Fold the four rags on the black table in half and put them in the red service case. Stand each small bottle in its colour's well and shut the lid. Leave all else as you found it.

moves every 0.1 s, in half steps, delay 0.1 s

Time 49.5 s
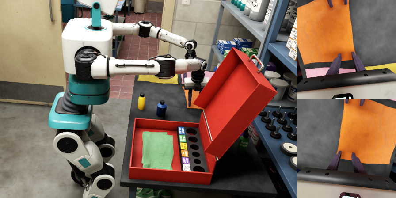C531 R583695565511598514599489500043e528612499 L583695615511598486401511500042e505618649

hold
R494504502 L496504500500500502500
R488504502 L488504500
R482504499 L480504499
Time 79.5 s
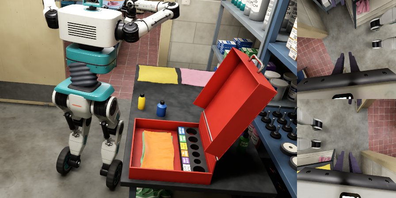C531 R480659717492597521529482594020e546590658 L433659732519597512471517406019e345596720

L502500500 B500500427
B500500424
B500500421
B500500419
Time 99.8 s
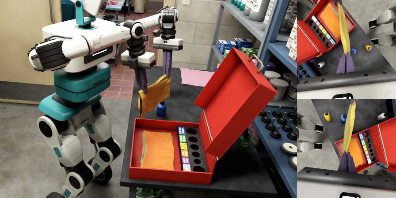C531 R510638488523597504585482450002e436583440 L536638531508598480415517550002e538588619

R538504452496480492500 L507502466496478492500
R540502452496478492500 L505502466496478492500
R540500450496478492500 L503502466496480492500
R540502452496480492500 L505502466498480492500
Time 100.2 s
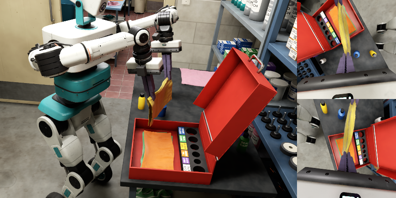C531 R519639477527596506591477465002e436588438 L537638524517596480410524535002e537585612

R538502454498480492500 L505502464498478494500
R538502454498480492500 L503502464496478492500
R540502454496478490500e506508500 L506502462496480492500
R542502456494478490500 L506502462496480492500
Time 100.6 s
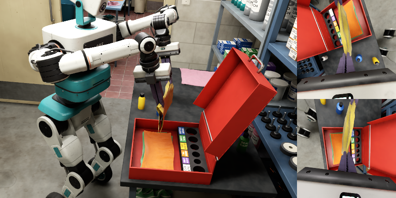C531 R528639467531594510594471480002e437592437 L538639516526595481407530520002e536583603

R540500456496480492500 L504504462496478492500
R540502456496480492500 L506504460496480492500
R538508456496484490500 L510510458498486490500
R536514453498490488500 L518516455498490488500
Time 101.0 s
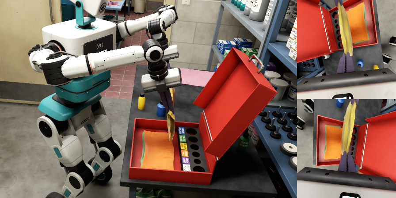C531 R536640457536593513593465495002e440594438 L539639507534593484407536505002e534581592

R532520451499496486500 L524522453498494488500e488502453
R530524449499500484500 L528524451499498486500e488504455
R528524455499500486500 L526524455499502486500
R524520461498500488500 L524522461498502488500
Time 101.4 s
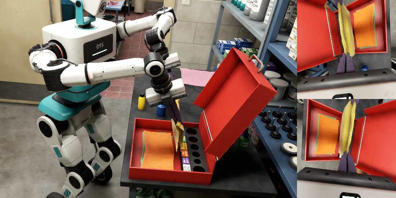C531 R544644446544589513589455498002e440599436 L545644496544589485410545501002e531581581

R517514471498500490500 L519516471498500490500
R511512480 L513510481500500492500
R506510488500502496500 L504510490
R502512498 L500512498
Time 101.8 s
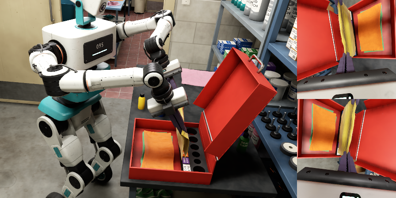C531 R547648441549586513587450499002e440603436 L548648490550586485414550501002e529584574

R500518500 L500518502
R500522500 L500524502
R498528500 L500530500
R498534500 L498532500
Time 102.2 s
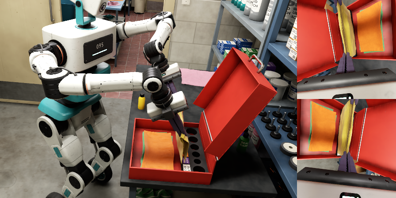C531 R547652441550586513586450498002e439605435 L548652490549586485414550502002e530585574

R496534500 L494534500
R492532500 L492532500
R488532500 L490530502
R486530499 L486530501
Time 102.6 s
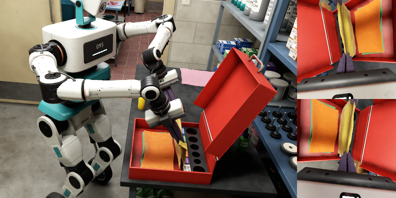C531 R546660440550586513586450498002e437608434 L547660490550586485414550502002e531588573

R484528499 L484530501
R482528501 L482528501
R478526501 L478526501
R476522501 L476524501
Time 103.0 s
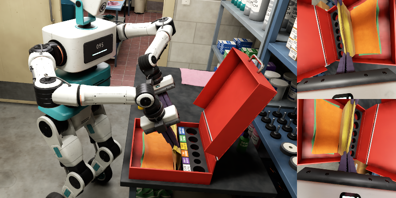C531 R542666441550586513586450498002e434611432 L543666491549586485414550502002e531591571

R474522499 L474522501
R474524499 L474522501
R474524501 L474522501
R474522501 L474524501
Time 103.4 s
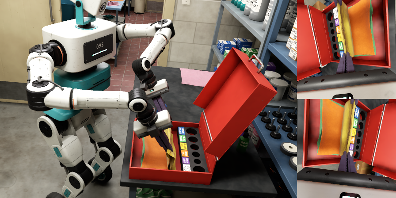C531 R536671441550585513586449498002e428613430 L537671491550586485414550502002e530593569

R474522501 L476524501
R476524499 L476522501
R476522501 L474522501
R474522501 L474522501
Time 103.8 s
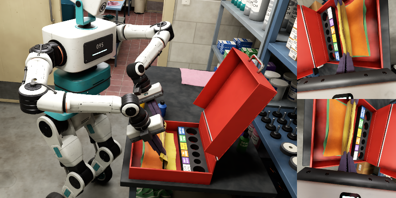C531 R531676441550586513586450498002e422615428 L532676491550586485414550502002e529595566

R474522499 L474522501
R474524501 L476522501
R474524501 L474522501
R476522501e480500497 L474524501e491504486
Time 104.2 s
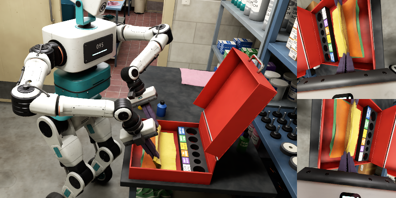C531 R525681441550585513586450498002e417617427 L526681491549586485414550502002e528598563

R474522499 L476524501
R476520499 L476522501
R476522501 L478520501
R480518501 L480516501
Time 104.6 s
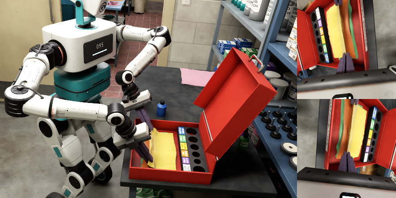C531 R519686441550586513586450498002e412618426 L520687491549586485414550502002e526599559

R486512499 L484512501
R490508500 L490510500
L496506500
R498502500
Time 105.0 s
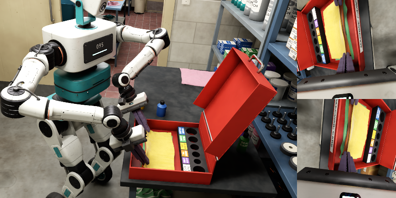C531 R516689441550586513586450498002e409619426 L518689491549586485414550502002e524601557

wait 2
R502500498500500500517 L500500500500500500517
hold
R500500500
hold
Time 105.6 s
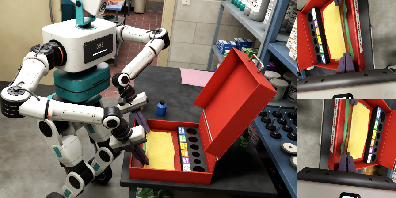C531 R517689441550586513586450498006e409619426 L517689491549586485413550502002e524601557

hold
hold
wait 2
R494490500 L494488500
R488476502 L488476502
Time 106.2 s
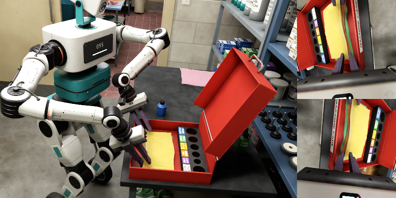C531 R516689441550586513586450498019e409619426 L517689491549586485414550502019e524601557

R484462503500500502500 L482464505500500502500
R484450509500498504500 L482452507500500504500
R487438515500500508500 L489438514500500508500
R493432524500500512500 L495430524500500510500
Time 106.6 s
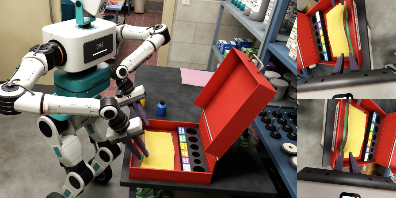C531 R513679442548587513587451498019e406616426 L514680492547587485412548502019e524597559

R497432530502502512500 L501432530502502512500
R497442536502506512500e526468503 L507440534502506512500
R496460548502512512500e534468505 L518458545503512512500
R496478560503518514500e534476505 L530476557503518512500
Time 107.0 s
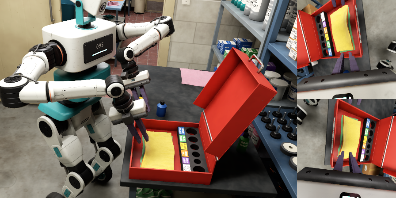C531 R512666450541590512591459495019e410610426 L514665499539591483409540505019e529590569

R495490564503522512500e538480508 L536486560503522512500
R495492566503524512500 L536490560503524512500
R493490570503524512500 L536490560503524512500
R495488572503524512500 L536490558503524512500
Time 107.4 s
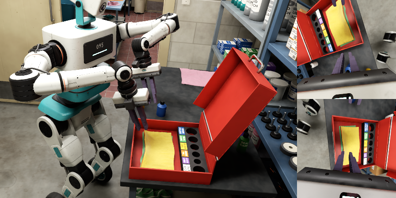C531 R510663464534594508592469478019e418605428 L522662513527594480408531522019e537590590

R497490570503526512500 L536490558506524510500
R495490570504524510500 L536490556506524510500
R495490564504522510500 L532492549504522510500
R498490556504520510500 L526494543504518510500e498510558
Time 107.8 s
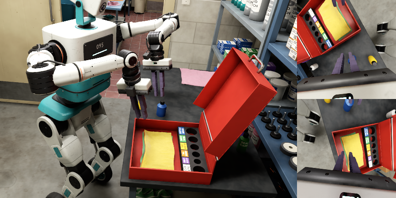C531 R509660480527596504589477461019e430600432 L530660525515597478411522540019e540594610

R498492542504514506500 L519496531504514506500
R499496528502508504500 L513496521502510504500
R497498514502504502500 L506498510
hold
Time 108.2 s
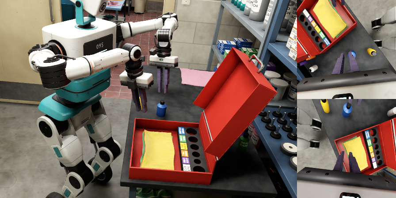C531 R509659488522597503586482452019e438597436 L534659532508597479414518548019e540596620

R500500500
R500500500500500500500
hold
hold
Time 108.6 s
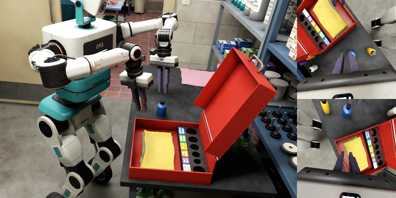C531 R509659488522597503585482451019e438597436 L534659532508597479414518548019e540596620

B500500503
B500500508
R502500500 B500500513
B500500518
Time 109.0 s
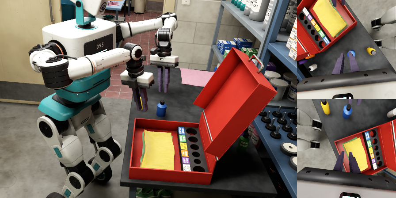C531 R510659490522597504586482453019e439597436 L534659533508597479413518547019e539596621

B500500524
L502500502 B500500529
R500500502 B500500534
B500500539
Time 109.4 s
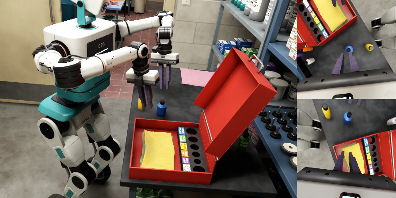C531 R516659497522597505590482460019e448597438 L536659543510597480410518540019e535596630

B500500544
B500500548
B500500553
B500500557
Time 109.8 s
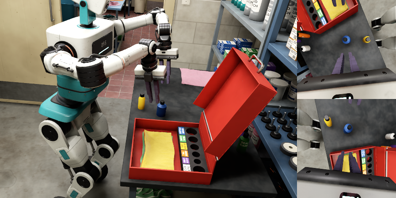C531 R524659511521597508595482473019e465597442 L538659559513597481405518527019e524596644

B500500561
B500500564
R502500502 L500500502 B500500567
B500500571
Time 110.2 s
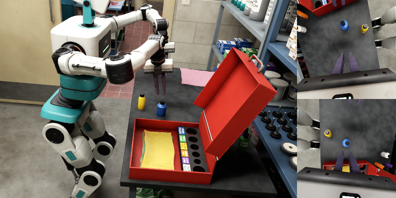C531 R532659531519597512598482492019e486596452 L536659581516597484402518508019e507596662

B500500574
B500500576
B500500578
B500500580
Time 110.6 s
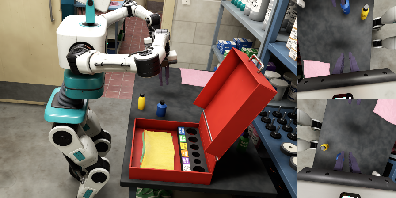C531 R536659557515597516597482514019e510596469 L529659606519597488403518485019e482596678

B500500581
B500500582
B500500583
B500500584
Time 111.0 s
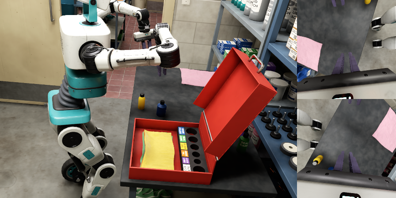C531 R534659585511598519591482539019e530596494 L514659631522597493410518461019e451596689

B500500584
B500500583
B500500583
B500500582
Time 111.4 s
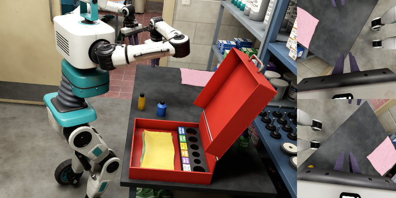C531 R524659613505598522578482561019e544596524 L493659652523597499423518439019e417596692

B500500580
B500500578
B500500577
B500500575
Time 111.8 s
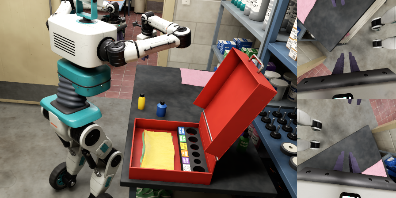C531 R508659636500598522560482578019e549596555 L468659667522597505440518422019e385596686

B500500572
B500500568
B500500565
B500500562
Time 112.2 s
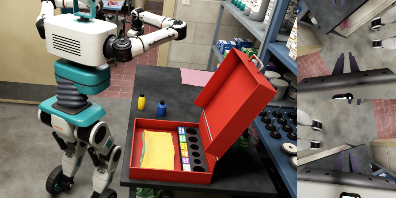C531 R489659653495598522542482589019e548596583 L444659674521597510459518411019e358596674

B500500558
R500500498 B500500554
B500500550
B500500545
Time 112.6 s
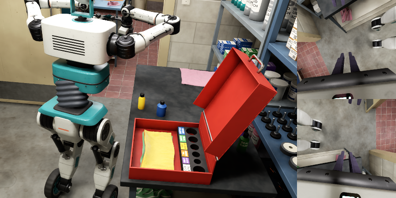C531 R472659663491598520525482595019e542596605 L424659676519597513475518405019e338596660

L502500500 B500500540
R502500500 B500500536
B500500531
B500500526
